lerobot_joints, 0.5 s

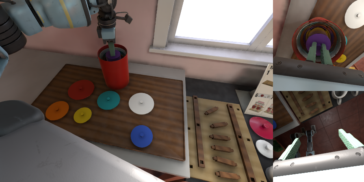R joints 20 118 33 136 123 -83 54, 328 -302 317, 0 0 -100, 1 -100 0, 110. L joints 126 44 -94 74 -86 91 -30, 613 336 201, 0 0 -100, -86 -50 0, 13. Torso joints 356. Base. Head 24 52. Camera 200 31 543, 56 25 -79, 41 -91 0
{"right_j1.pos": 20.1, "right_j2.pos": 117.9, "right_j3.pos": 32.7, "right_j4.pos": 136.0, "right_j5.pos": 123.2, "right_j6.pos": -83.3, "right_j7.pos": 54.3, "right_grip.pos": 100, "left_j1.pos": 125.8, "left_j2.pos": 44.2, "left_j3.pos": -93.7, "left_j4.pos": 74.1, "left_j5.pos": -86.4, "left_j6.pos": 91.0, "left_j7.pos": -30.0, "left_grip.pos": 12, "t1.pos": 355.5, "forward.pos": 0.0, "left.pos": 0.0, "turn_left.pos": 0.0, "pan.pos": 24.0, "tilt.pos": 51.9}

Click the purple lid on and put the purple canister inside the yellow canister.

{"right_j1.pos": 20.1, "right_j2.pos": 117.9, "right_j3.pos": 32.6, "right_j4.pos": 136.1, "right_j5.pos": 123.1, "right_j6.pos": -83.2, "right_j7.pos": 54.4, "right_grip.pos": 100, "left_j1.pos": 120.5, "left_j2.pos": 44.2, "left_j3.pos": -96.5, "left_j4.pos": 74.2, "left_j5.pos": -88.3, "left_j6.pos": 83.7, "left_j7.pos": -29.9, "left_grip.pos": 9, "t1.pos": 356.1, "forward.pos": 0.0, "left.pos": 0.0, "turn_left.pos": 0.0, "pan.pos": 24.0, "tilt.pos": 51.7}
